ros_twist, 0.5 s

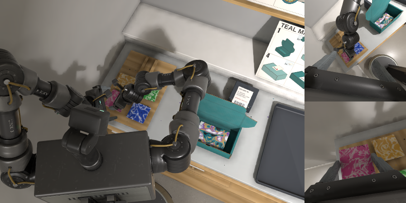R 493 -21 100, 31 48 -82, 84 -54 0, 94. L 338 -32 380, 38 -42 -82, -92 -13 -36, 110. Base. Camera -246 -210 1574, 43 1 -90, -9 -99 -5

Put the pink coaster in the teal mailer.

right_twist: {linear: {x: -0.095, y: -0.210, z: 0.010}, angular: {x: 0.00, y: 0.00, z: 0.01}}
right_gripper: {position: 0.086}
left_twist: {linear: {x: 0.000, y: 0.000, z: 0.000}, angular: {x: 0.00, y: 0.00, z: 0.00}}
left_gripper: {position: 0.110}
cmd_vel: {linear: {x: 0.000, y: 0.000}, angular: {z: 0.000}}
